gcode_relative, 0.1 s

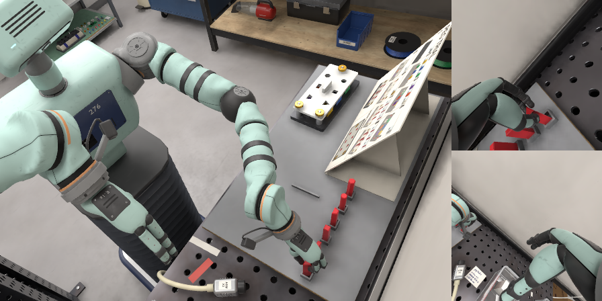R 525 -112 402, 0 0 -100, 100 0 0, 81, tips 13 -10 103, 18 89 104, 3 89 105. L 678 89 84, 0 0 -100, -100 -9 0, 11, tips 13 -28 104, 18 -52 105, 3 -51 105. Base. Camera 823 -149 866, -51 38 -78, 75 64 -18

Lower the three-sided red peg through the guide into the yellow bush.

T2 G91 G1 X0.0 Y0.0 Z0.0 A0.0 B0.0 C0.0 S3.4
T2 M100 (thumb) 0.0 -1.2 0.0
T2 M100 (index) 0.0 1.2 0.0
T2 M100 (middle) 0.0 1.1 0.0
